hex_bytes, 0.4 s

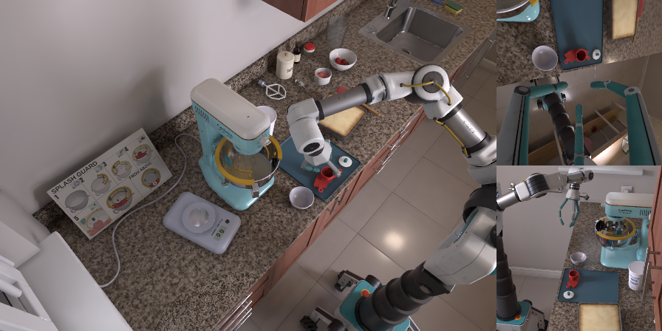R 272 989 664, 39 89 25, 90 -43 11, 54, tips 0 -34 199, 29 16 199, -29 16 199. Base. Camera 1296, 0 83 56, 100 0 0

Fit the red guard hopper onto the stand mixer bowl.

9337D7AFE837636B1890A8007C080083581D8017CB81D801800800800
